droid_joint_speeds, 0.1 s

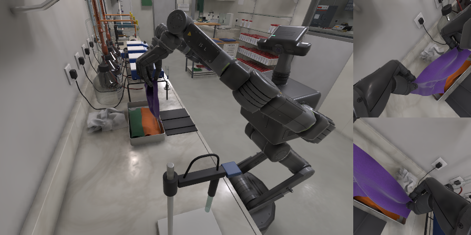R joints 123 41 -85 77 -98 86 -144, 605 -244 223, -1 0 -100, 100 1 -1, 3, tips 15 33 125, 21 51 126, 3 51 126, -13 47 122, -28 49 110. L joints 126 -2 -76 45 81 -89 33, 600 -51 288, 0 0 -100, -96 27 0, 0, tips 15 -37 126, 22 -49 125, 4 -48 126, -13 -47 122, -28 -49 109. Torso joints 208. Base. Camera 675 561 547, -23 -79 -57, -96 26 2

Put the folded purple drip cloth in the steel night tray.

[0.00, 0.00, 0.00, 0.00, 0.00, 0.00, 0.00, 1.00, 0.000, 0.000, 0.000, 0.000, 0.000, 0.000, 0.000, 0.000, 0.000, 0.000, 0.000, 0.000, 0.000, 0.000, 0.000, 0.00, 0.00, 0.00, 0.00, 0.00, 0.00, 0.00, 1.00, 0.000, 0.000, 0.000, 0.000, 0.000, 0.000, 0.000, 0.000, 0.000, 0.000, 0.000, 0.000, 0.000, 0.000, 0.000, 0.000, 0.000, 0.000, 0.00]
